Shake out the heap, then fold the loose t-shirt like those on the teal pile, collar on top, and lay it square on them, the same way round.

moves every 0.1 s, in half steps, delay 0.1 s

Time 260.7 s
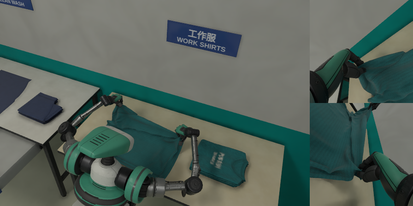C540 R553851575516593533430487571000t514537625i522552626m502550627r487548622l472549609e559837466 L441832636513595527459530414000t517461625i522446627m507449626r487453622l472451609e356835571

R482476474504500491500 L473456455506500498500
R485480475504500491500 L476460459505500496500
R489486484 L484474473
Le493490496
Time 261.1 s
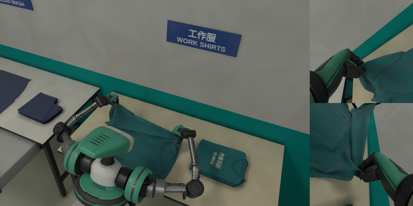C540 R549846570523590536430490571000t514537625i522552626m502550627r487548622l472549609e560835460 L435823626515594531460534415000t517461625i522446627m507449626r487453622l472451609e349832568

hold
hold
hold
L499498498
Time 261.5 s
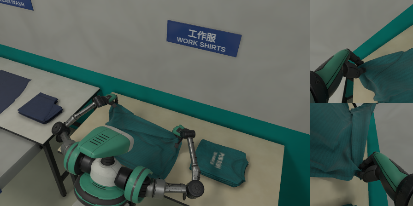C540 R549846570523590536430490571000t514537625i522552626m502550627r487548622l472549609e560834460 L435822625515594531460534415000t517461625i522446627m507449626r487453622l472451609e348831567

hold
hold
hold
hold
hold
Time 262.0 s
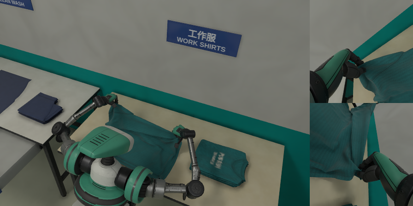C540 R549846570523590536430490571000t514537625i522552626m502550627r487548622l472549609e560834460 L435822625515594531460534415000t517461625i522446627m507449626r487453622l472451609e348831567

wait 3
R503514503502502499500 L502522508
R507528509 L505546517502500499500
R509536510501500498500 L506560523504500499500
R509534510503500497500 L506560523
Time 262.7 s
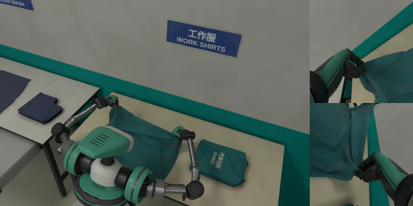C540 R550850571524590537431489571000t514537625i522552626m502550627r487548622l472549609e560835459 L435828628515594532460535416000t517461625i522446627m507449626r487453622l472451609e347832567

R509536510503500497500 L506558521504500499500
R508534508 L505556519
R505532505501500496500 L502556508503500497500
R504528499503498495500 L498554499505500496500
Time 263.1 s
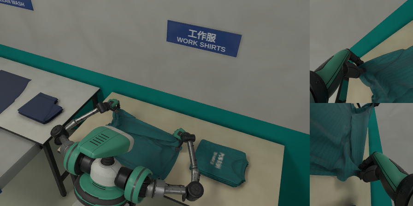C540 R552857573525589538430489571000t514537625i522552626m502550627r487548622l472549609e560838459 L437841632516593534460537416000t517461625i522446627m507449626r487453622l472451609e346836565

R501526496503498495500 L495550491
R500524494503498495500 L495548489504500499500
R501526496503496495500 L495550491504500499500
R501526496503496495500 L496550493506500498500
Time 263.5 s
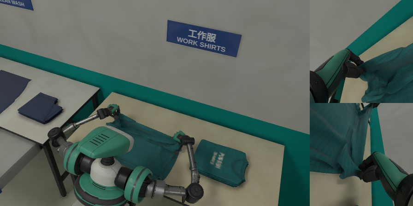C540 R552863572528587540429491569000t514537625i522552626m502550627r487548622l472549609e559839457 L436852631517591537461541418000t517461625i522446627m507449626r487453622l472451609e341838561

R499526496 L495548491
R498522494501500498500 L494544487503500497500
R500520494501502498500 L494542487
R500520494503500497500 L494542485502500499500e486496487
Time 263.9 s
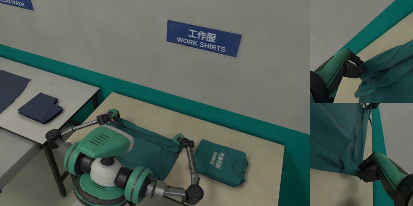C540 R552868571530586542428492569000t514537625i522552626m502550627r487548622l472549609e559839454 L435862629519590539461544419000t517461625i522446627m507449626r487453622l472451609e338839557

R498522494 L496544485502500499500e489494491
R499520496502500499500 L497540488504500499500e491500490
R499512498 L498526492
hold
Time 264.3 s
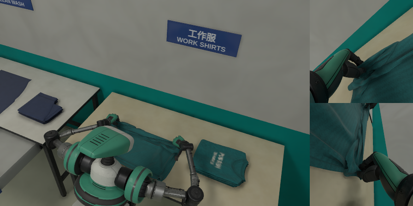C540 R552872571531585543428491568000t514537625i522552626m502550627r487548622l472549609e559840452 L434870626519589541462545420000t517461625i522446627m507449626r487453622l472451609e335839555

hold
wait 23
R502498501 L501496504
R508490512497500505500 L513482523494500502500
R513480525492500510500 L525464547489500505500
